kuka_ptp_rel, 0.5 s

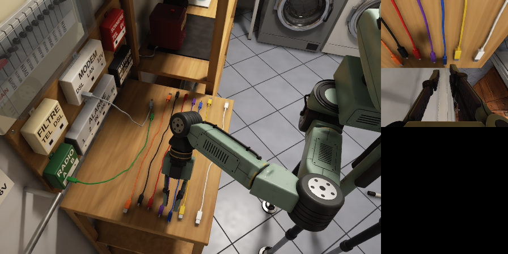R joints -83 106 91 117 -74 -101 -122, 624 315 72, 1 58 -82, -100 1 0, 23. Torso joints 599. Base. Camera 540 638 873, 9 -60 -79, -97 -22 6

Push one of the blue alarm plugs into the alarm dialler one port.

PTP_REL {A1 0.23, A2 -0.85, A3 0.98, A4 -0.11, A5 0.78, A6 -0.05, A7 -0.89}
